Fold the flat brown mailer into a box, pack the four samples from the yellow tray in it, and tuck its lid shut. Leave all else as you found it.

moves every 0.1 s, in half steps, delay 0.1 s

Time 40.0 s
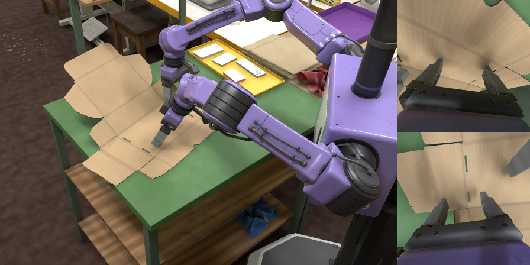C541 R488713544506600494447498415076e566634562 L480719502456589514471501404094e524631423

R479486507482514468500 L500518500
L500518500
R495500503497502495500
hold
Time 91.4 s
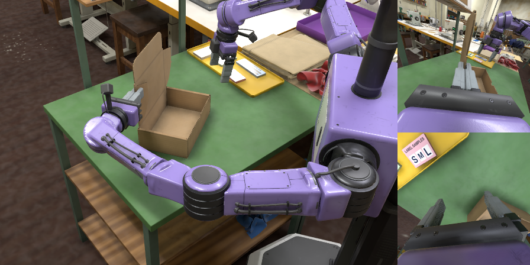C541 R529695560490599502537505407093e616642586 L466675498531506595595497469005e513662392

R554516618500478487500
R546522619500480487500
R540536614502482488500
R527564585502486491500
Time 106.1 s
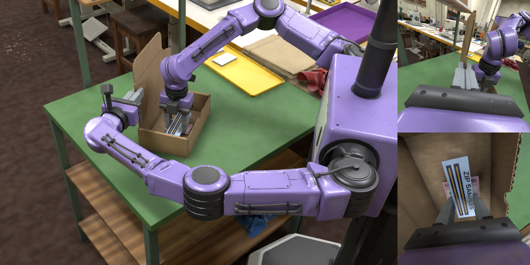C541 R492717506500600500596500472044e557637552 L466675498531505595595497469005e513662392

hold
hold
R499502502500500500528
hold
hold
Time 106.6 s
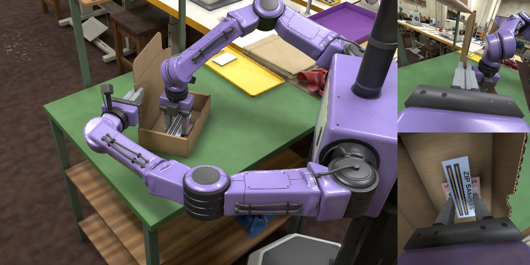C541 R492718506499600500596501472058e557637552 L466675498531505595595497469005e513662392

hold
R498476499
R497434500
R501398508500502500500e522456505
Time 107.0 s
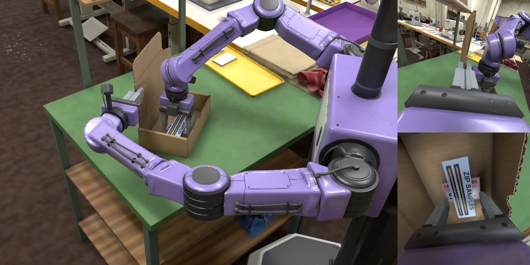C541 R492716506499600500596501472072e558635552 L466675498531505595595497469005e513662392

R508388525498504499500e532454515
R521412550498508499500e543462532
R535448582501512498500e556476552
R544480605501514498500e566492568
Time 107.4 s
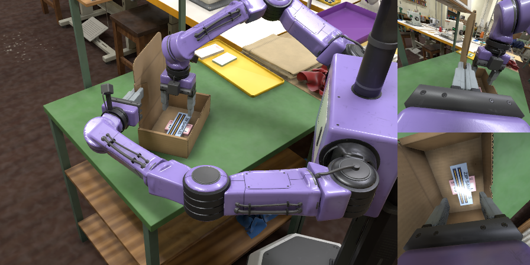C541 R493699510499600500595501470072e563629555 L466675498531505595595497469005e513662392

R548496616500516497500e572502573
R550502620500516497500e575508570
R550502620501516498500e577512564
R549502618501516498500e578518560
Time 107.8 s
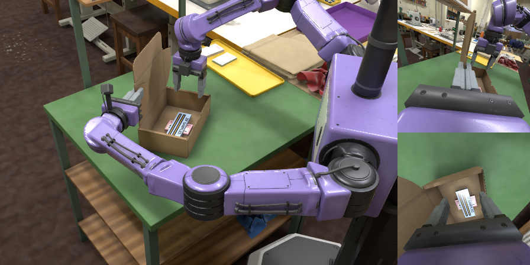C541 R502696529499600500592501461072e576628567 L466675498531505595595497469005e513662392

R549502618501518498500
R549502618501518498500
R549504618501516498500
R546504619500516497500
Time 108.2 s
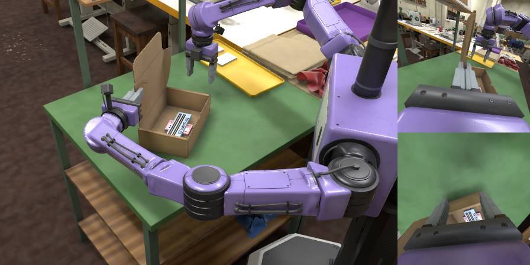C541 R511695551499600500587501451072e590631577 L466675498531505595595497469005e513662392

R543506622501514498500e565534531
R541508622501514498500e557540528
R539510624501514498500
R537510624501514498500
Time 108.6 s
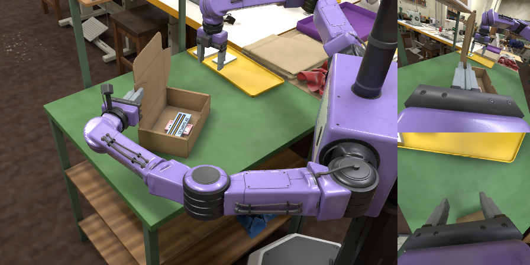C541 R519696572499600500582501443072e602637584 L466675498531505595595497469005e513662392

R537510624501514498500
R535510623501512498500
R535510623501512498500
R535514623501512498500
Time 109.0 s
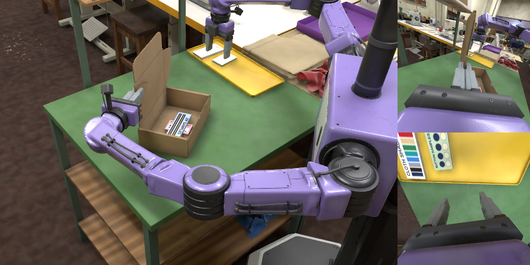C541 R527697597499600500577500436072e610643586 L466675498531505595595497469005e513662392

R536522621501512498500
R530546603501510498500
R519580569503508500500e496526505
R508584537e496528505
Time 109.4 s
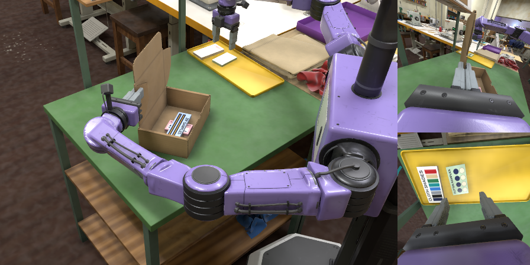C541 R533702617500600499572500431072e610646587 L466675498531505595595497469005e513662392

R503556515
R501522506
hold
R500502500500500500500
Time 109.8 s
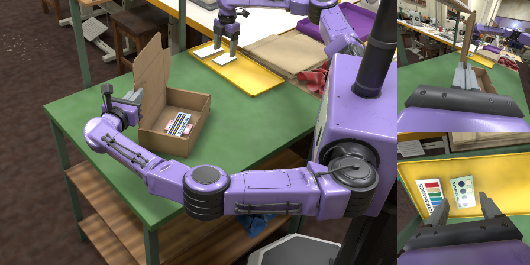C541 R533712620500600500571500430072e610648587 L466675498531505595595497469005e513662392

hold
R497512500
R498532499
R498546499
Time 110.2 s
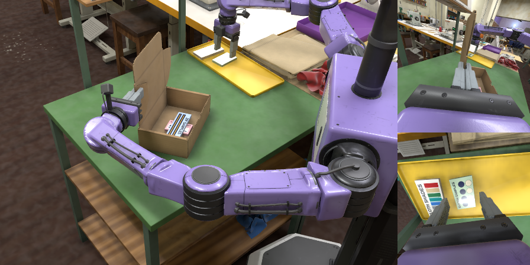C541 R533713620500600500571500430072e610649587 L466675498531505595595497469005e513662392

R500546500
R499534502
hold
hold
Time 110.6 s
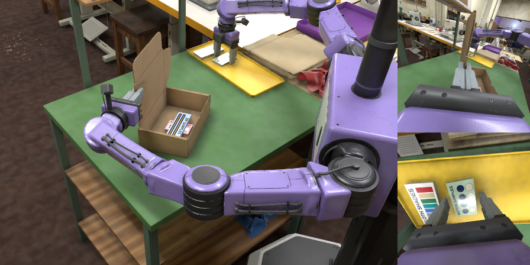C541 R533720620500600500571500430072e609650587 L466675498531505595595497469005e513662392

hold
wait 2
R500502500500500500474
hold
hold
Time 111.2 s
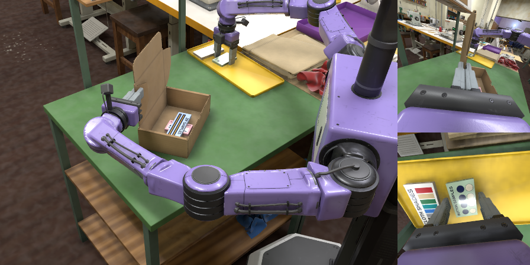C541 R534720620500600500571501430054e609650587 L466675498531505595595497469005e513662392

hold
R497476500
R497430500
R492398481500498500490
R483398451500492500500
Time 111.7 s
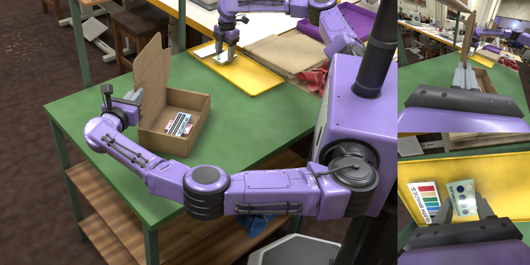C541 R533713620499600500571501430053e611648587 L466675498531505595595497469005e513662392

R474424418498486499500
R465454393498480499500
R464476379498478499500e490488497
R462486372498476499500
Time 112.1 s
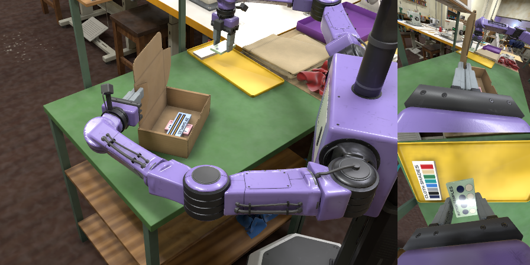C541 R529700605499600501577501436053e611644587 L466675498531505595595497469005e513662392

R462488372498476499500
R460488371498476499500
R459490372498478499500
R457492371500480500500
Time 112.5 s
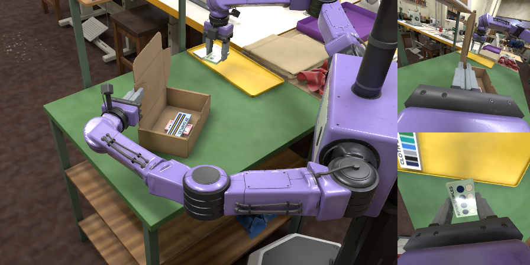C541 R523698585500600501585501447053e607641585 L466675498531505595595497469005e513662392

R454494371500482500500e442468477
R452494374499482502500e436470472
R448496376497484500500e428472465
R448500376497488500500e423470456
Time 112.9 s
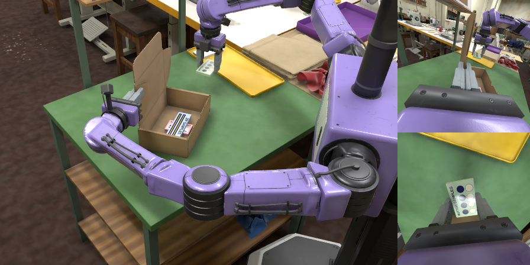C541 R514696559500600501591501459053e593633579 L466675498531505595595497469005e513662392

R445500377498490499500e418474449
R442502377500490500500
R442502377499490502500
R442502377499488502500
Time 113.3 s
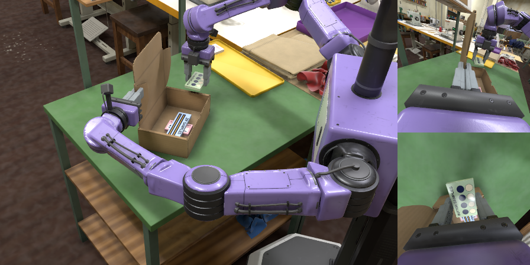C541 R504695537500600501594500465053e578628569 L466675498531505595595497469005e513662392

R445508379497490500500e424496429
R447518381499492502500e425508427
R458524405499494502500
R475518444
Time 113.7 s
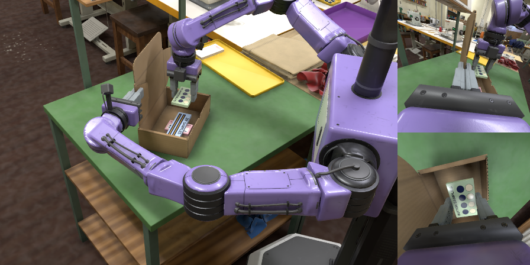C541 R495697515500600501596500471053e564628556 L466675498531505595595497469005e513662392

hold
hold
hold
hold
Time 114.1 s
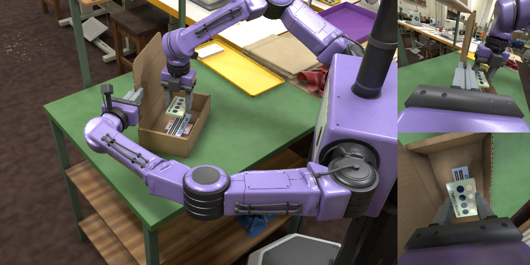C541 R493699511499600500596501472053e563628554 L466675498531505595595497469005e513662392

R497546500500502500500
R499586502
R499600502498502499500
R499576502
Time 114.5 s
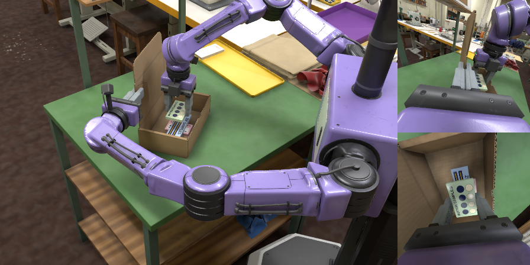C541 R493708511500600500596500471053e561633554 L466675498531505595595497469005e513662392

R499542502e492522504
Re498510503
hold
hold
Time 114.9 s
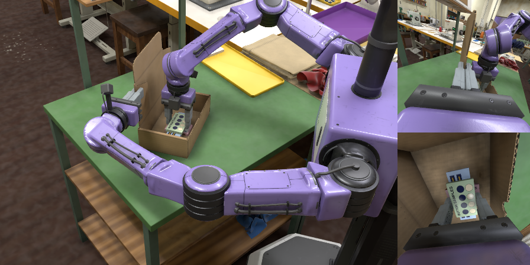C541 R493715511500600500596500471053e560635555 L466675498531505595595497469005e513662392

R499502502500500500540
R499502502500500500540
R499502502500500500524
hold
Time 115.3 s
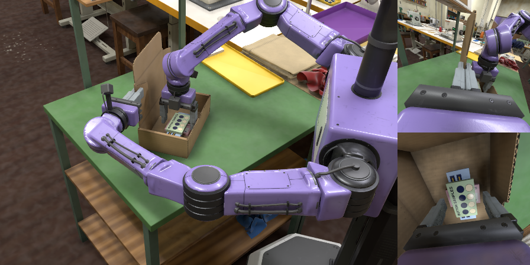C541 R493715511500600500596500471094e560635555 L466675498531505595595497469005e513662392

R498494499
R498456499
R499416504500502500500e517466501
R506396525500506500500e532460515
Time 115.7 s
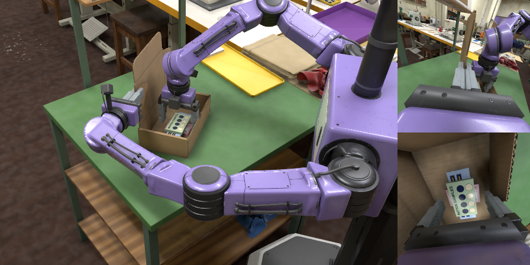C541 R493713511500600500596500471094e560634555 L466675498531505595595497469005e513662392

R517410552501510498500
R526444582501514498500
R533474606501518498500
R537494617500522500500e566504565
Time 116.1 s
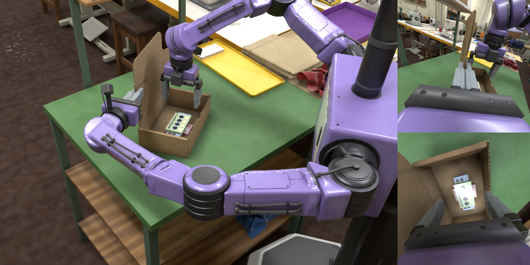C541 R496697518499600500594501465094e568627559 L466675498531505595595497469005e513662392

R539500621498522499500e568512565
R541502622500522497500e568518559
R541502622501522498500
R539504621501522498500
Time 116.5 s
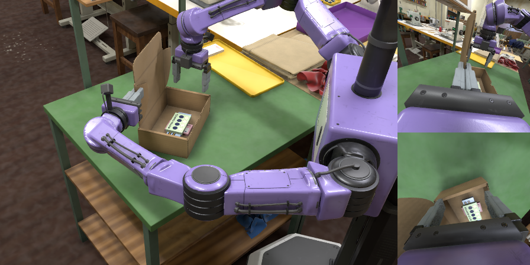C541 R504695542499600500587500452094e583629573 L466675498531505595595497469005e513662392

R536502621501522498500
R534504624501520498500
R531504625501518498500e550526530
R528506625501518498500e543530527
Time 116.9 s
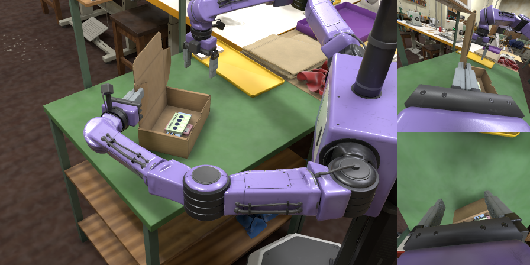C541 R510696562499600500581500441094e592632578 L466675498531505595595497469005e513662392

R525508625501516498500e532528521
R521508624501516498500e524524514
R518508625500514500500
R518508625501514498500
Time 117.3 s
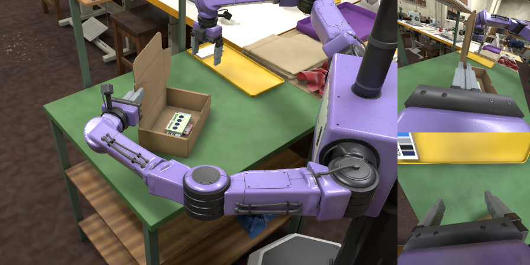C541 R515697587500600500574500432094e599638583 L466675498531505595595497469005e513662392

R520508626501514498500
R518508625503514500500
R518510625502514501500
R515518622502512501500
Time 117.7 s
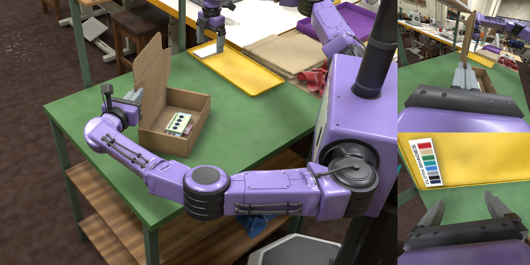C541 R518698607500600499568500427094e598639583 L466675498531505595595497469005e513662392

R512532617503512500500
R499562594503508500500
R489584565
R487570536
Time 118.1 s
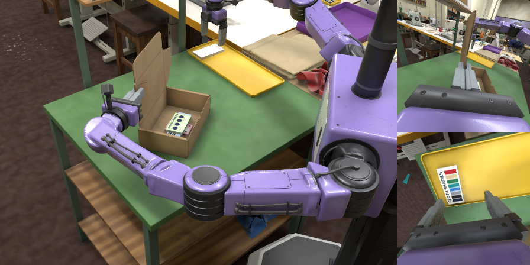C541 R521703628500600499563500422094e590643582 L466675498531505595595497469005e513662392

R490536515
R495508503502502501500
hold
R497502500
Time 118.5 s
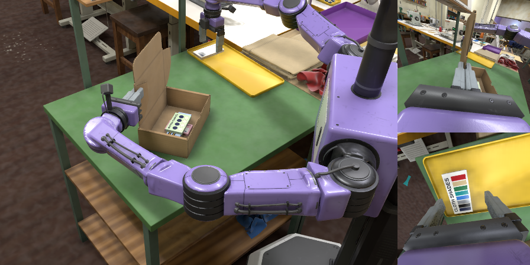C541 R519712632500600500562500422094e585648580 L466675498531505595595497469005e513662392

R497506500
R497522500
R496540499
R497548500
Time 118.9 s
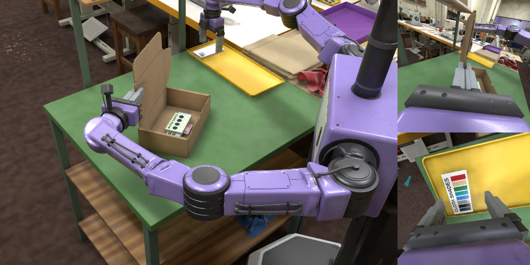C541 R519714632499600500562501421094e584649580 L466675498531505595595497469005e513662392

R497542500500498500500
R498526499
R498512499
hold
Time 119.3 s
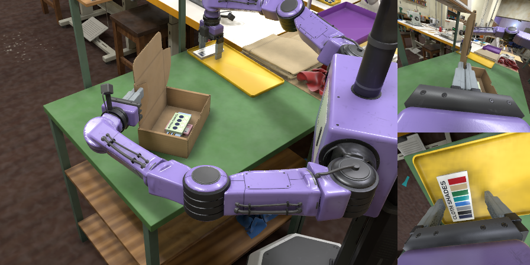C541 R519720632500600500562500422094e584651580 L466675498531505595595497469005e513662392

hold
R499500502500500500460
R499500502500500500460
R499500502500500500468
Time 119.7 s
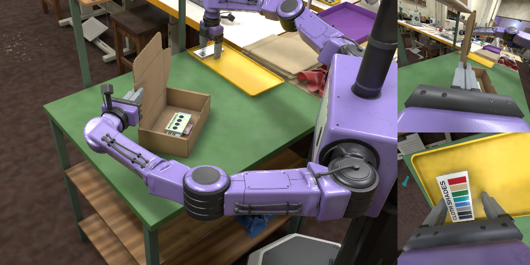C541 R519720632499600500562501422057e584651580 L466675498531505595595497469005e513662392

hold
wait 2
R498494499e505504504
R503458493
R507418482
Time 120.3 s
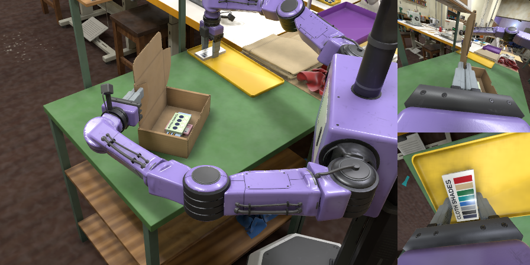C541 R519719632499600500562501422057e585651581 L466675498531505595595497469005e513662392

R504398460500496500500
R500408433498490499500
R492438404500482497500
R486466386500478497500
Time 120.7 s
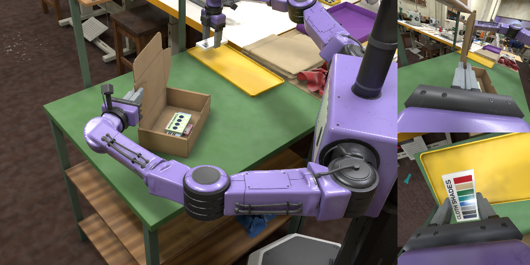C541 R520703624499600501565501424057e595642583 L466675498531505595595497469005e513662392

R482484375498476499500e531486507
R480488374497476498500e519492502
R480490374497476498500
R480490371498476499500
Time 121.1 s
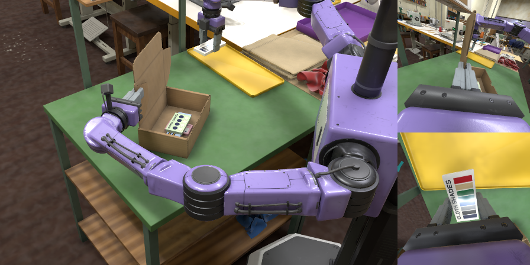C541 R517699602499600501576501435057e599639583 L466675498531505595595497469005e513662392

R480490371498476499500
R477490372498476499500
R476492373498478499500e471480485
R473494373497480500500
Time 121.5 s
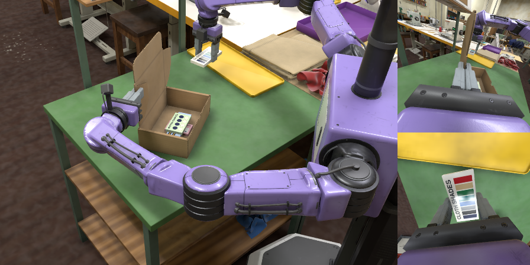C541 R514697581500600501584501445057e598636582 L466675498531505595595497469005e513662392

R469496375497482500500
R465498377498482499500
R462500378498484499500e440476463
R459502378500486500500e434482458
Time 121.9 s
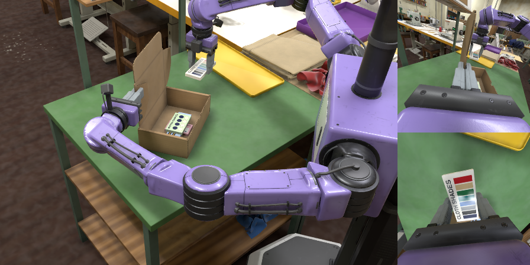C541 R509695559500600501590501455057e590632577 L466675498531505595595497469005e513662392

R458502379499488502500
R458502379499488502500
R458500379497490500500
R458502379498490499500e432492435
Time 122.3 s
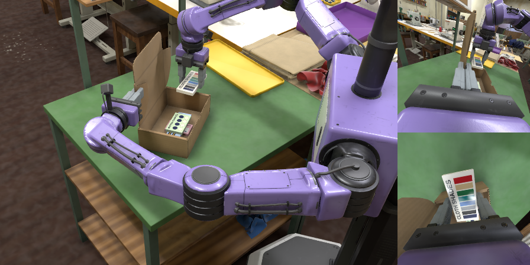C541 R501696536500600501593501463057e578628569 L466675498531505595595497469005e513662392

R458512382500490500500e433502433
R461524392499490502500
R473522428
hold
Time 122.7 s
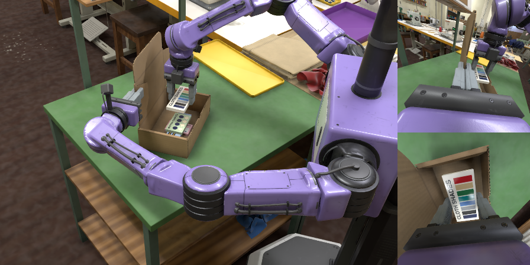C541 R494697515500600501595500469057e565627556 L466675498531505595595497469005e513662392

hold
R499500502
hold
hold
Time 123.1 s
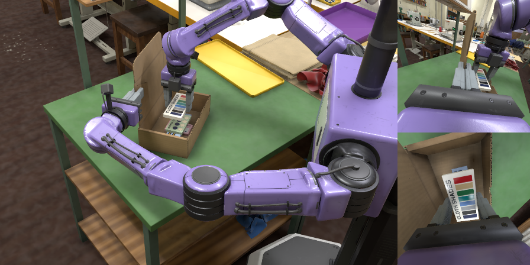C541 R493699511499600500596501470057e563628554 L466675498531505595595497469005e513662392

hold
R499534502
R499566502
R499576502
R497560500
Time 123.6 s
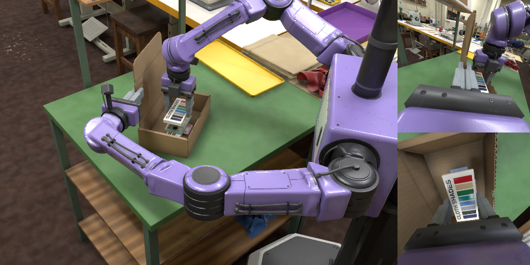C541 R493706511500600500595500470057e562629554 L466675498531505595595497469005e513662392

R497542500e490522502
R500532500
R499518502
hold
